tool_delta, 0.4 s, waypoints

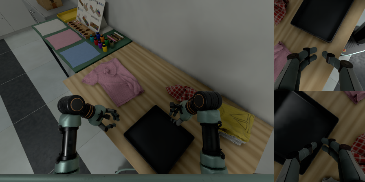R 185 615 278, -27 95 16, 17 -12 98, 12, tips 0 -15 145, 12 14 147, -12 14 147. L -111 608 249, 53 84 7, -31 28 -91, 12, tips 0 15 146, 12 -14 146, -12 -14 147. Base. Head 0 54. Camera 1512, 0 81 58, 100 0 0

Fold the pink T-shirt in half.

R532531498503501467503t500498500i500503500m500502500 L494475493498495508503t500502500i500498500m500498500 B500500500 E500500
